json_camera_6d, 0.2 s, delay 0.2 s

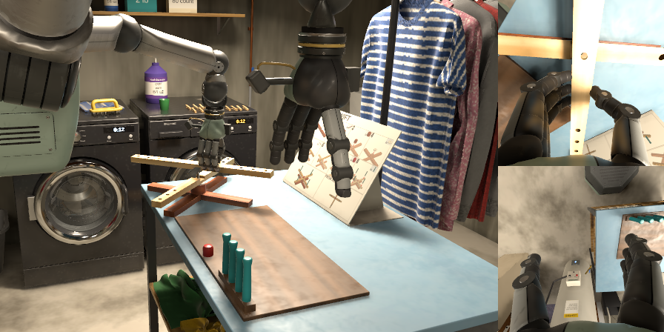R 87 1 698, -3 96 29, -37 -28 89, 126, tips 0 -75 145, 23 74 147, 0 74 147, -23 74 147. L -108 -6 1612, -3 96 29, 39 -26 88, 24, tips 0 22 144, 23 -20 147, 0 -20 147, -23 -20 146. Base. Camera 580, 2 -96 -29
{"right": {"position": [0.087, 0.001, 0.698], "rotation": [-0.928, 0.085, -0.363, -0.372, -0.277, 0.886], "gripper": 0.126, "thumb": [0.000, -0.075, 0.145], "index": [0.023, 0.074, 0.147], "middle": [0.000, 0.074, 0.147], "ring": [-0.023, 0.074, 0.147]}, "left": {"position": [-0.108, -0.006, 1.612], "rotation": [-0.920, -0.140, 0.367, 0.391, -0.261, 0.883], "gripper": 0.024, "thumb": [0.000, 0.022, 0.144], "index": [0.023, -0.020, 0.147], "middle": [0.000, -0.020, 0.147], "ring": [-0.023, -0.020, 0.146]}, "base": [0.000, 0.000, 0.000]}

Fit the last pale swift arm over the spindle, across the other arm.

{"right": {"position": [0.087, 0.001, 0.698], "rotation": [-0.928, 0.085, -0.363, -0.372, -0.277, 0.886], "gripper": 0.126, "thumb": [0.000, -0.075, 0.145], "index": [0.023, 0.074, 0.147], "middle": [0.000, 0.074, 0.147], "ring": [-0.023, 0.074, 0.147]}, "left": {"position": [-0.110, 0.007, 1.610], "rotation": [-0.918, -0.167, 0.359, 0.389, -0.216, 0.895], "gripper": 0.009, "thumb": [0.000, -0.002, 0.133], "index": [0.023, -0.006, 0.142], "middle": [0.000, -0.005, 0.142], "ring": [-0.023, -0.006, 0.141]}, "base": [0.000, 0.000, 0.000]}
